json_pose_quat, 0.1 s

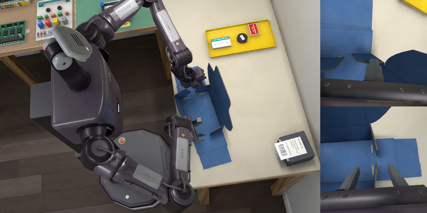R 419 -68 83, 48 7 -87, 14 -99 0, 66. L 475 165 88, 42 5 -91, 90 10 42, 0. Base. Camera 380 -557 1561, -7 40 -91, 98 -13 -14
{"right": {"position": [0.419, -0.068, 0.083], "rotation": [0.017, -0.965, -0.071, -0.250], "gripper": 0.066}, "left": {"position": [0.475, 0.165, 0.088], "rotation": [0.145, 0.650, 0.728, 0.161], "gripper": 0.000}, "base": [0.000, 0.000, 0.000]}

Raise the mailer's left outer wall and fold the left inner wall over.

{"right": {"position": [0.442, -0.066, 0.042], "rotation": [0.016, -0.966, -0.059, -0.252]}, "left": {"position": [0.476, 0.165, 0.085], "rotation": [0.143, 0.651, 0.728, 0.160]}}
